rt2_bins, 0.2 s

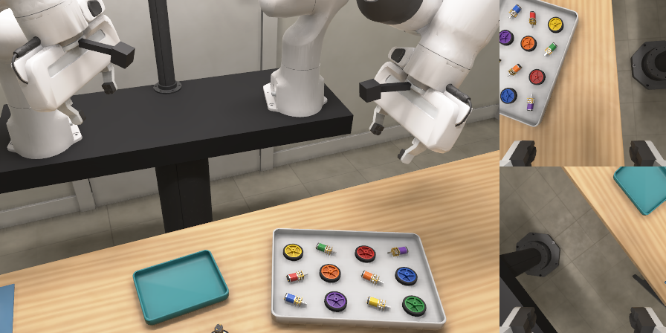R 500 -181 228, 11 24 -96, 82 -56 -5, 80. L 644 287 153, 4 -44 -90, -100 0 -5, 80. Camera 1209 -126 596, -77 22 -60, 28 96 0

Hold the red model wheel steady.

0 128 128 128 128 128 128 0 155 107 110 117 131 116 0
